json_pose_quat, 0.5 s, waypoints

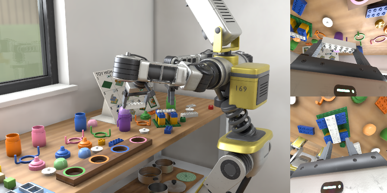R 381 -109 116, 0 0 -100, 73 -69 0, 43. L 392 179 162, 44 -23 -87, 47 88 0, 95. Base. Camera -529 1320 545, 59 -78 -23, -80 -60 0
{"right": {"position": [0.381, -0.109, 0.116], "rotation": [0.001, -0.919, -0.395, 0.000], "gripper": 0.043}, "left": {"position": [0.392, 0.179, 0.162], "rotation": [0.250, 0.235, 0.937, -0.062], "gripper": 0.095}, "base": [0.000, 0.000, 0.000]}

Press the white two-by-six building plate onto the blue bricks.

{"right": {"position": [0.316, -0.271, 0.164], "rotation": [0.001, -0.919, -0.395, 0.002]}, "left": {"position": [0.373, -0.022, 0.122], "rotation": [0.241, 0.339, 0.905, -0.087], "gripper": 0.085}}
